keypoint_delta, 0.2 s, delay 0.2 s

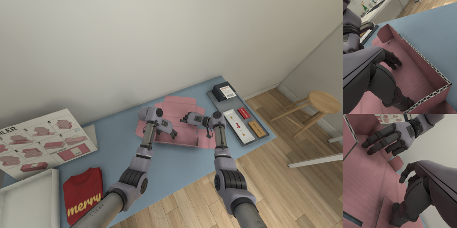R 98 769 386, -37 83 42, -89 -45 10, 30, tips 16 15 108, 24 77 109, 5 44 74, -11 40 66, -27 37 60. L -34 777 291, -2 100 -3, -98 -1 21, 84, tips 15 2 124, 25 -96 125, 5 -96 125, -11 -40 66, -27 -38 59. Base. Camera 795, 0 87 50, 100 0 0

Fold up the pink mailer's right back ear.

R536443490513509487503509491t500500500i501500500m500501500r500500499l500500499 L505518493482494495493504491t500501500i500500500m500489502r500500500l500500500
